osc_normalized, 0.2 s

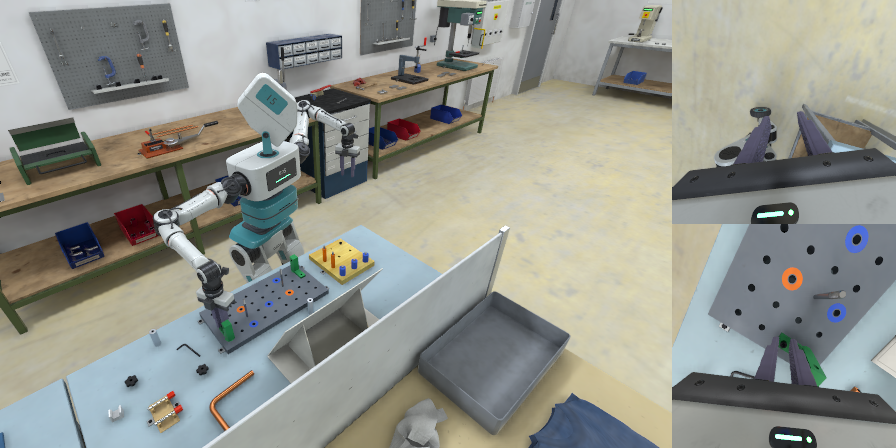R 344 -611 49, 0 -1 -100, 98 18 0, 20. L 201 470 183, 0 0 -100, 98 17 0, 50. Base. Camera 1253 -1160 1147, -47 68 -56, 83 56 -2

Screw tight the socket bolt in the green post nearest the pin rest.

[0.000, 0.000, 0.000, 0.001, -0.003, 0.668, 0.69, 0.000, 0.000, 0.000, 0.000, 0.000, 0.000, 0.22, 0.000, 0.000, 0.000]
